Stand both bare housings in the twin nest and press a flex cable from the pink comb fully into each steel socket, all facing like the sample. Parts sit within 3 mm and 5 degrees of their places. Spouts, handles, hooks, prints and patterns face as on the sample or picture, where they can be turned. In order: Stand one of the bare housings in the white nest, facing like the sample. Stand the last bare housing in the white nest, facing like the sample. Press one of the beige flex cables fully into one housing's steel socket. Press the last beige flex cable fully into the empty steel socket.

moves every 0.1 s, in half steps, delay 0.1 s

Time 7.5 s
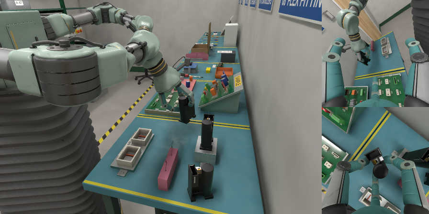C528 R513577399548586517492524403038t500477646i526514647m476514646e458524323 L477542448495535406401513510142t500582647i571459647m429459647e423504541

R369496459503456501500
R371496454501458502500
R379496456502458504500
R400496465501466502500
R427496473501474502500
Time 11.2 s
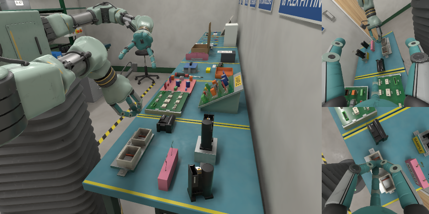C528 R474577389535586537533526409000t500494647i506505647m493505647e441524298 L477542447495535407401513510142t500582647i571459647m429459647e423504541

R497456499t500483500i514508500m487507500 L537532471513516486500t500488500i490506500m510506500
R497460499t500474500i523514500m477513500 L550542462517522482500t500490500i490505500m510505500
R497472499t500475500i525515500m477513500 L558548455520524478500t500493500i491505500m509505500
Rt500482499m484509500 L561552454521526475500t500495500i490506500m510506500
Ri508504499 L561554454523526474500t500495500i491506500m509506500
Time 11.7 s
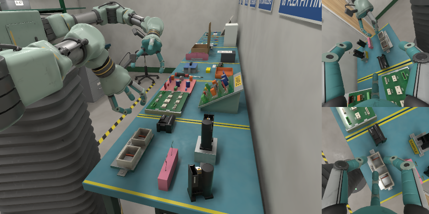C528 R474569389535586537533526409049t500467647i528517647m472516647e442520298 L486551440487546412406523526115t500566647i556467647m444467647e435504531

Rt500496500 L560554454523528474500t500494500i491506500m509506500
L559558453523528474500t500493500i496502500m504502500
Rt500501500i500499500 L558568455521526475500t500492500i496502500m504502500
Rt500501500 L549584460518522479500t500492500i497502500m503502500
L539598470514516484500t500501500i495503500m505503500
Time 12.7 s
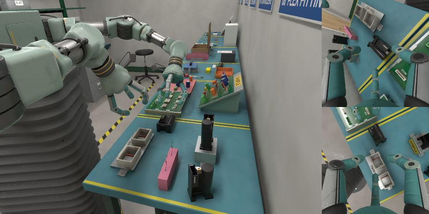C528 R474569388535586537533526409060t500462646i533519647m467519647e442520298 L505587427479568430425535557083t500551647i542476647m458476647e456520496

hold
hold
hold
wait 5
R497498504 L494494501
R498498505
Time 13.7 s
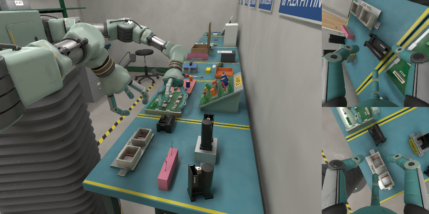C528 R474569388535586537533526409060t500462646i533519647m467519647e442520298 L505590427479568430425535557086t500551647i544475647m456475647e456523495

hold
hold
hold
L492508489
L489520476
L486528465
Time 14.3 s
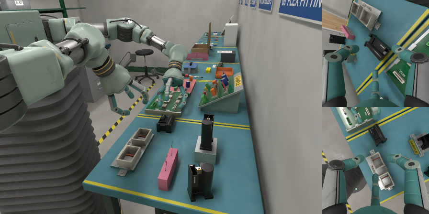C528 R474569389535586537533526409060t500462646i533519647m467519647e442520298 L504590427479568430425535556086t500551647i544475647m456475647e456523496

L486530465502498499500
L487526468
L488526473
L489522476
R498496501 L490518478
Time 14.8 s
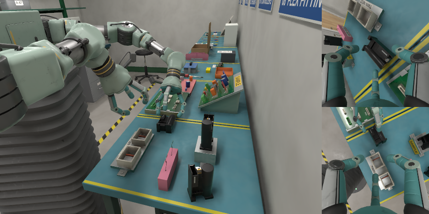C528 R474569389535586537533526409060t500462646i533519647m467519647e442520298 L502597420480569430425535556086t500551647i544475647m456475647e457527492

L492510486
hold
hold
Lt500496500i497502500m503502500
Lt500488500i490506500m510506500
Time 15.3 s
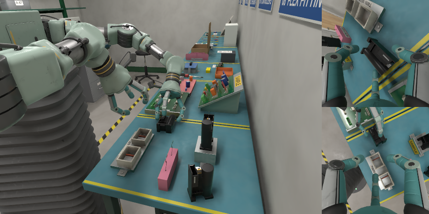C528 R474569389535586537533526409060t500462646i533519647m467519647e442520298 L501600417480569430425535556086t500551647i544475647m456475647e457529490

Li490506500m510506500
Lt500496500i497502500m503502500
Lt500495499i494503499m506504499
Lt500491498i490506498m511506498
Lt500489498i487507497m513508497
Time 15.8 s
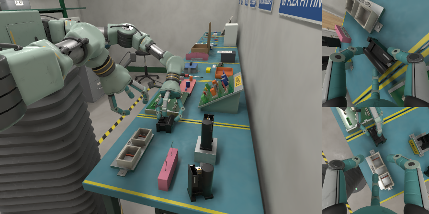C528 R474569389535586537533526409060t500462646i533519647m467519647e442520298 L501600417480569430425535556064t500540647i534480646m465480647e457529490

Lt500491498
Lt500489497i493504498m511511496
Lt500491498i498501500m508511497
Lt500493499i502499501m505510498
Lt500495500i505497502m504509499
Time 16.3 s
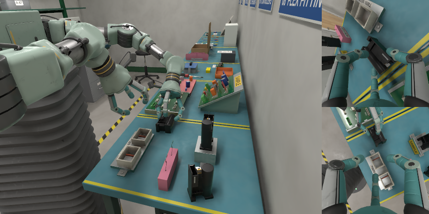C528 R474569389535586537533526409060t500462646i533519647m467519647e442520298 L501600417480569430425535556052t500538646i522487644m469478646e457529490

L496494502t500496499i506497501m502507499
L496478502t500496499i506497501m502506499
L496458502t500497499m502505499
L498442501t500495499i501500500m505507499
L498436501501504497500t500491498i495503499m510509497
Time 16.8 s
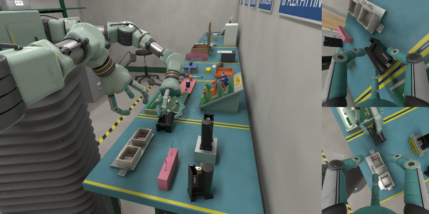C528 R474569389535586537533526409060t500462646i533519647m467519647e442520298 L501596417480569430425535556059t500539647i529483646m466480647e457527491

L500446500502510490500t500489498i492504498m512510497
L502462499501518481500i493504498m512510496
L504480498504524473500t500491498i497502499m510510497
L504490495505528470500t500494499i502499501m506510498
L504494495505530468500t500495499i505497502m504509499
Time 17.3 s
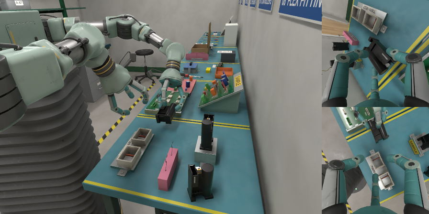C528 R474569389535586537533526409060t500462646i533519647m467519647e442520298 L502587417481572434436542564052t500538647i522487644m468478647e457519492

L505496497504530466500t500496499i506496502m503507499
L506498499506530465500t500497499i505497501m503506499
L505498497504530466500i504498501m503504499
L505498497504530466500t500496499i501499500m504505499
L505496497504532466500t500493499i497502499m508508498
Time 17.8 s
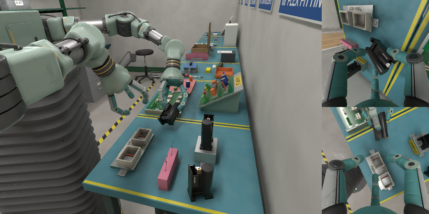C528 R474569389535586537533526409060t500462646i533519647m467519647e442520298 L504588416486579440465552578059t500539647i529483646m466479647e458516490

L505496497506530465500t500491498i494503498m510509497
L505496497506530465500m510509497
L505498497506530465500t500492498i498501499m509509497
L506498499504530466500t500493499i501500501m506509498
L505496497504530466500t500494499i503499501m505508498
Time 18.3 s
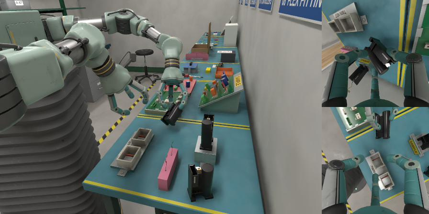C528 R474569389535586537533526409060t500462646i533519647m467519647e442520298 L506588415494584446499554584054t500538647i524486644m467479647e458513489

L506496499504530466500t500495499i503498501m504507498
L504496498506532465500t500495499i503498501m503506499
L504498500506530465500t500496499
L504498498504530466500t500495499i501500500m505507499
L506498499504530466500t500494498i499501499m506508498
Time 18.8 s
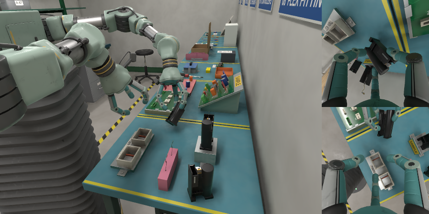C528 R474569389535586537533526409060t500462646i533519647m467519647e442520298 L508588415504586450532546583058t500539647i528484646m466479647e458511490

L505498497504530466500t500493499i498501499m507508498
L505498497506530465500
L505498497504530466500t500492499i498501500m508509498
L504496500504532466500
L504498500504530466500t500494498m507508498
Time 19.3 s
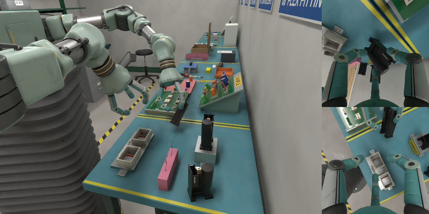C528 R474569389535586537533526409060t500462646i533519647m467519647e442520298 L510588414515586451561531573056t500538647i526485645m466480647e457510491

L504498500506530465500i502499500m505507498
L505498497506530465500t500496499i503498501m504506499
L505498497504530466500i503498501
L505498497504530466500t500494499i499500500m507508498
L504500500504530466500t500493499i497502499m508509498
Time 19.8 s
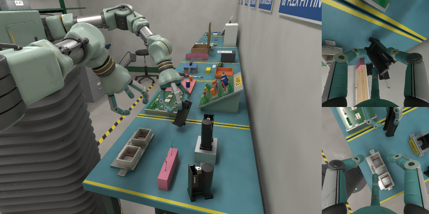C528 R474569389535586537533526409060t500462646i533519647m467519647e442520298 L513588413526582449582510557058t500539647i528484646m466479647e457509492

L504500500506530465500
L504500500505530468500
L506498499504530466500t500494499i501500500m506508498
L504498500504530466500t500495499i502499501m505507499e500510504
L504498498504530466500i503498501m504506499
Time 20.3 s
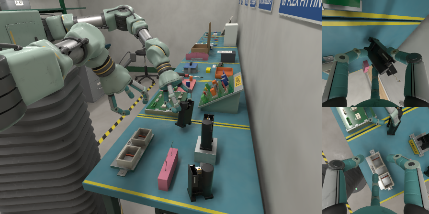C528 R474569389535586537533526409060t500462646i533519647m467519647e442520298 L515588412534576445592485537056t500539647i525486645m467480647e457510494

L504498498505528468500t500496499i503498501m503505499
L502498499505524475500
L500498500503516480500
L498498501502510490500t500494499i499500499m506507498
Lt500493499i498501499m507508498
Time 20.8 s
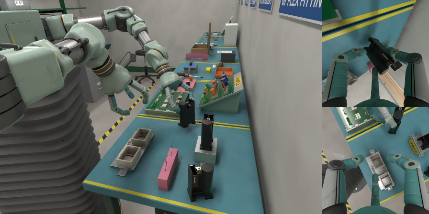C528 R474569389535586537533526409060t500462646i533519647m467519647e442519298 L516589412538571441592466519058t500539647i528484646m466479647e456511495

Li497502499
L496496500m507508498
Li499500500
Lt500495498i501499500m505507498
Lt500496499i502499501m504507499
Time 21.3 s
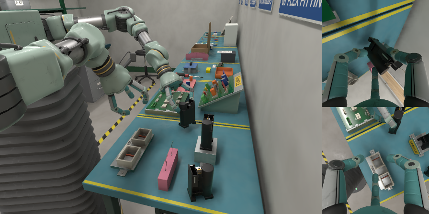C528 R474569389535586537533526409060t500462646i533519647m467519647e442519298 L517589412538571441592465517056t500538647i526485645m466479647e456511495

Li503499501m504506499
Lt500494499i500501500m506507498
Lt500493499i498501500m507508498
Li497501499m508509498
Lm507508498
Lt500494499i501500500m506508498
L496502500503500501500t500495499i503499501m504506499
L496508502508500502500t500496499i503498501m503506499
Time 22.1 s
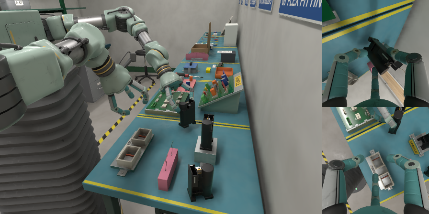C528 R474569389535586537533526409060t500462646i533519647m467519647e442519298 L517589412538571441592465517056t500538647i525485645m467480647e456511495

L496514502514502506500i503498500m503505499
L495516503515502508500
L494516501513502507500t500494499i499500500m505507499
L494518501t500493498i496502499m508509497
L496514500t500492498i494503499m510510497
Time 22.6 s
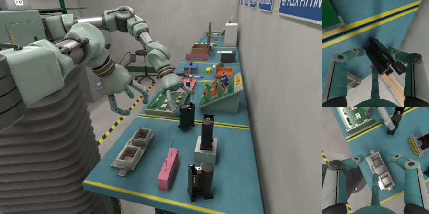C528 R474569389535586537533526409060t500462646i533519647m467519647e442519298 L516592412534577447594468513059t500538647i529483645m466479647e457511492

L496508502i496503499m509510497
Li499501500m508509498
Lt500494499i501499500m506508498
Lt500495499i503498501m505508499
Li504498501m504507499
Lt500498499i501500500m502503499
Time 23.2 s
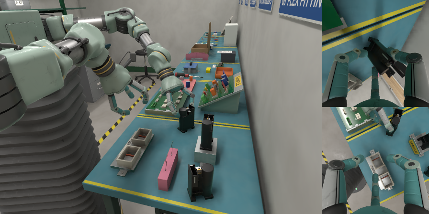C528 R474569389535586537533526409060t500462646i533519647m467519647e442519298 L516594412534578447594468513055t500538647i525485645m467479647e458513491

Lt500499500i498501499m501500500
Lt500501500i499501499m499499500
Lt500502500i501499500m498499500
Lt500504500i503498500m497498500
Lt500508500i511494501m493497500
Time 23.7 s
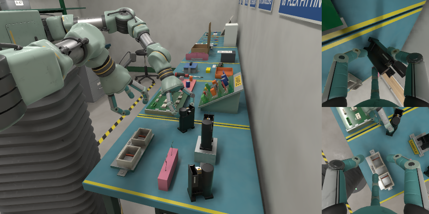C528 R474569389535586537533526409060t500462646i533519647m467519647e442519298 L516594412534578447594468513058t500540647i526485645m465478647e458513491

Lt500511500i516491502m491496500
Lt500507500m493497500
Li509495501
Lm499500500
hold
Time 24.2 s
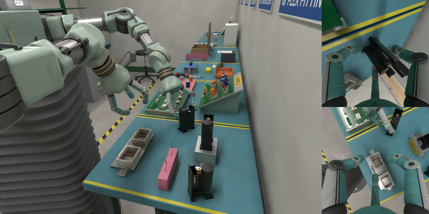C528 R474569389535586537533526409060t500462646i533519647m467519647e442519298 L516594412534578447594468513084t500551647i542476647m456474647e458513491

Li501499500
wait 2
L490482510
L484464520
L479446529
L477440533
L476444531
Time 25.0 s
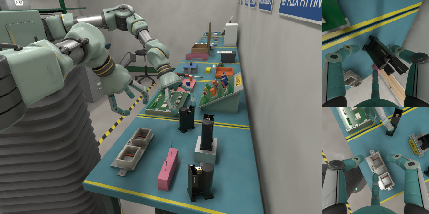C528 R474569389535586537533526409060t500462646i533519647m467519647e442519298 L515590415534578447594468513085t500551647i544475647m456474647e456508494

L479452525
L485468515
hold
L495494503
hold
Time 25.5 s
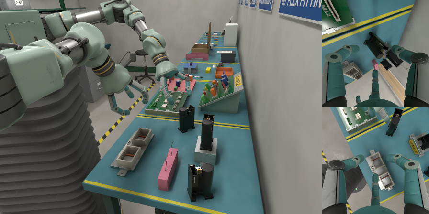C528 R474569389535586537533526409060t500462646i533519647m467519647e442519298 L512581419534578447594468513085t500551647i544475647m456474647e453502500

hold
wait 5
L496480500
L489462501499502498500t500496500i497502500m503502500
L467456497494508497500t500488500i490506500m510506500
L437468493490516494500t500488500i490506500m510506500e483484532
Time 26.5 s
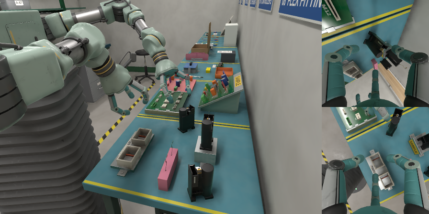C528 R474569389535586537533526409060t500462646i533519647m467519647e442519298 L511578419534578447594468513084t500550647i543475647m456475647e453500501

L408488488487524493500t500488500i490506500m510506500e481502542
R499498503 L390502486485528492500t500488500i489506500m511506500e479526554
R510500506501506502500 L382510486482530492500t500487500i489506500m511506500e478550561
R524504515502514504500 L382512486481530490500t500487500i489506500m511507500e477558562
R544510522506526506500 L381514485481532490500t500488500i489507500m511507500e478560553
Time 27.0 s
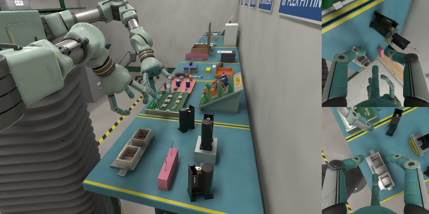C528 R475569389535586537532526409060t500462646i533519647m467519647e442520298 L493575417528571435593464500047t500530647i527484647m472484647e448501511

R556514529507534510500 L381514485482532492500t500494500i495503500m505503500e476566549
R566516530508540511500 L383514485482530492500t500496499i495503499m506503499e477564542
R569516531508542511500 L392512485483528493500t500496499i496503498m505503498
R572514532508542511500 L414508487486522494500t500493497i492505496m508505496
R572514532509542509500 L435506489491516496500t500499499i498501499m502501499
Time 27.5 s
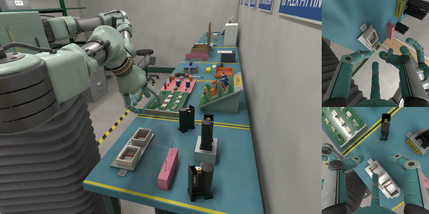C528 R487573395537587533507532406060t500462646i533519647m467519647e449523307 L468578414516559421589456485022t500518646i517490646m483490646e443515523

R572516532510542510500 L462504493494510497500t500502501i501499501m499499501
R570516533509542509500
R569514531507542510500 Lt500502501
R563514530507538510500 Li500500501
R551510523506532508500
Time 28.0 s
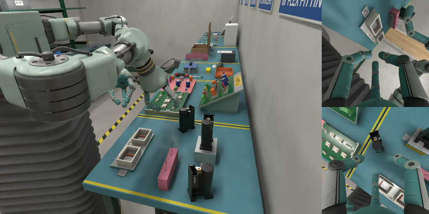C528 R504577401539588526475538411060t500462646i533519647m467519647e457527320 L460579412511555417586453481020t500518646i516491646m485491646e441520525

R536508517506522506500
R521502509504514503500
hold
hold
hold
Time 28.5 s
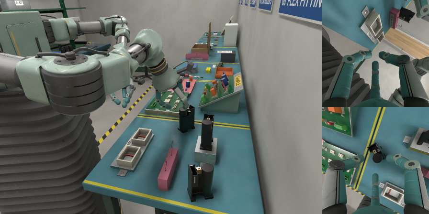C528 R512579405539589523458539418060t500462646i533519647m467519647e460529327 L460579412511555417586453481020t500518646i515491647m485491646e441520525

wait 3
R498496496 L496500497
hold
hold
L496498497
hold
hold
